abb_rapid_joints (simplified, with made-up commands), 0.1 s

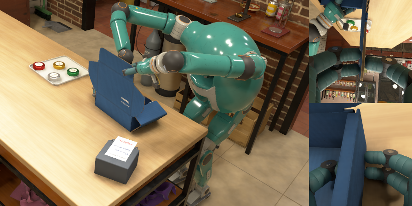R joints 122 67 -99 109 -135 45 -3, 657 -115 813, 69 24 -69, 20 -97 -13, 11, tips 0 -16 129, 12 12 130, -12 12 130. L joints 138 56 -98 50 -15 74 23, 671 69 1068, 4 -84 -55, 100 8 -4, 3, tips 0 12 130, 12 -8 131, -12 -8 131. Torso joints 329. Base. Camera 1459 979 1716, -61 -58 -54, -75 64 15
T_ROB_R: MoveAbsJ [121.7,66.6,-99.4,109.3,-135.4,45.2,-2.5], v10, fine, tool0;
T_ROB_R: g_MoveTo 11.2;
T_ROB_R: Set_thumb [0.0,-16.0,129.4];
T_ROB_R: Set_index [11.5,12.4,130.3];
T_ROB_R: Set_middle [-11.5,12.1,130.0];
T_ROB_L: MoveAbsJ [138.3,56.4,-98.3,49.8,-14.8,73.7,22.6], v10, fine, tool0;
T_ROB_L: g_MoveTo 2.9;
T_ROB_L: Set_thumb [0.0,12.4,130.1];
T_ROB_L: Set_index [11.5,-7.5,130.8];
T_ROB_L: Set_middle [-11.5,-7.6,130.8];
Set_torso [329.0];
Set_base [0.0,0.0,0.0];

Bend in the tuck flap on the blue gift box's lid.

T_ROB_R: MoveAbsJ [119.6,66.7,-99.1,109.9,-140.8,45.3,0.3], v100, fine, tool0;
T_ROB_R: g_MoveTo 10.4;
T_ROB_R: Set_index [11.5,11.4,130.7];
T_ROB_R: Set_middle [-11.5,12.0,129.9];
T_ROB_L: MoveAbsJ [138.5,60.3,-97.5,57.7,-16.5,66.9,19.7], v400, fine, tool0;
T_ROB_L: g_MoveTo 0.0;
T_ROB_L: Set_thumb [0.0,9.0,130.1];
T_ROB_L: Set_index [11.5,-4.5,130.8];
T_ROB_L: Set_middle [-11.5,-4.6,130.7];
Set_base [0.0,0.1,0.0];
